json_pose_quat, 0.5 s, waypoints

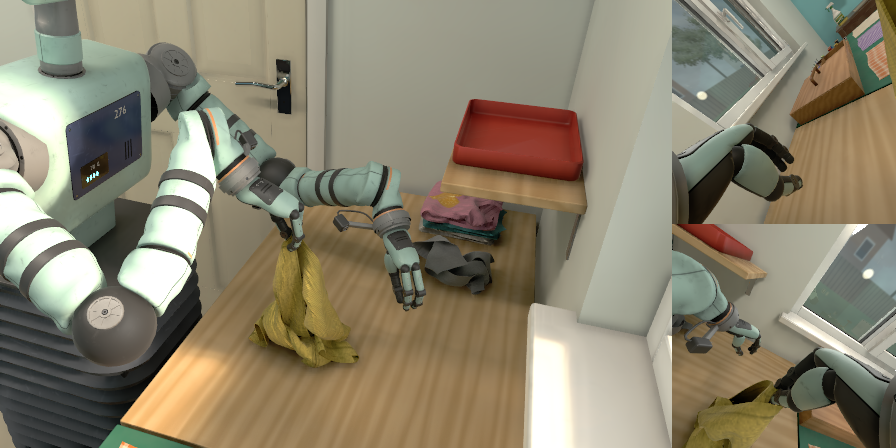R 455 -49 254, 15 19 -97, 96 -27 10, 0, tips 12 36 105, 18 40 105, 3 40 106. L 627 15 134, 19 -22 -96, -62 73 -29, 16, tips 13 -25 104, 18 -54 105, 3 -54 105. Base. Camera 726 -720 723, -25 82 -52, 95 30 2
{"right": {"position": [0.455, -0.049, 0.254], "rotation": [0.031, -0.787, -0.604, -0.120], "gripper": 0.000, "thumb": [0.012, 0.036, 0.105], "index": [0.018, 0.040, 0.105], "middle": [0.003, 0.040, 0.106]}, "left": {"position": [0.627, 0.015, 0.134], "rotation": [0.050, -0.342, 0.928, -0.139], "gripper": 0.016, "thumb": [0.013, -0.025, 0.104], "index": [0.018, -0.054, 0.105], "middle": [0.003, -0.054, 0.105]}, "base": [0.000, 0.000, 0.000]}

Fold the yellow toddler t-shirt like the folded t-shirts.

{"right": {"position": [0.495, -0.062, 0.306], "rotation": [0.001, -0.805, -0.582, -0.112], "thumb": [0.016, 0.060, 0.093], "index": [0.015, 0.025, 0.098], "middle": [0.004, 0.031, 0.101]}, "left": {"position": [0.664, -0.001, 0.133], "rotation": [0.065, -0.348, 0.919, -0.171], "gripper": 0.027, "thumb": [0.013, -0.019, 0.104], "index": [0.018, -0.060, 0.105], "middle": [0.003, -0.060, 0.106]}}
